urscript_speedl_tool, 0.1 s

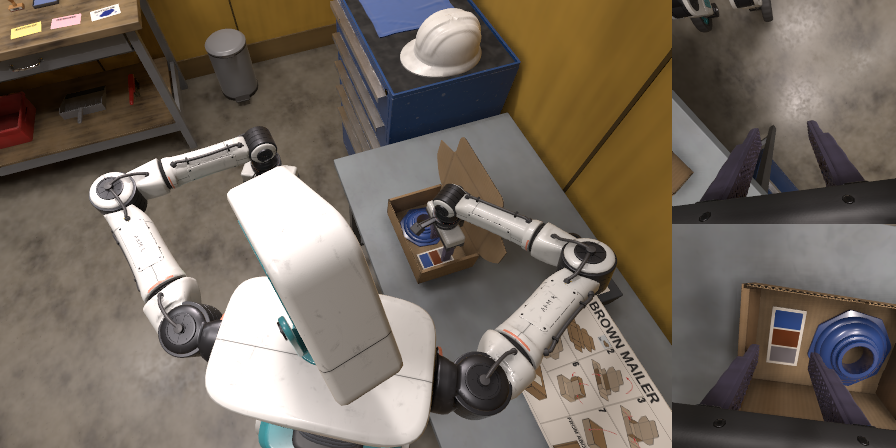R 239 1055 509, 8 100 3, -29 -1 96, 63. L -201 929 578, 0 100 0, -98 0 20, 60. Base. Camera 1928, -5 87 49, 100 6 0

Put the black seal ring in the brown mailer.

speedl(in_tool([-0.018, -0.132, -0.166, 0.02, 0.00, -0.05]), a=5) # right
rq_move(87) # right
speedl(in_tool([0.000, 0.000, 0.000, 0.00, 0.00, 0.00]), a=5) # left
rq_move(136) # left
set_base([0.000, 0.000, 0.00])
